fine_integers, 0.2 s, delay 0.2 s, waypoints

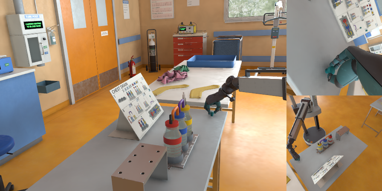R 750 -484 789, 15 -28 -95, 89 45 0, 19, tips 15 29 122, 24 62 123, 6 63 123, -8 29 70, -17 30 61. Base. Camera 228 927 1374, 57 -77 -30, -82 -58 -6
74966,-48383,78864,14923,24324,-2410,1859,1500,2898,12175,2402,6233,12282,644,6282,12294,-782,2911,6955,-1671,2997,6074,0,0,0

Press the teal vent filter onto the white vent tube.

75092,-45585,83421,14923,24329,-2411,448,1608,3762,11956,2317,5733,12188,626,5872,12155,-782,2812,6559,-1570,3008,5826,-35,14,1
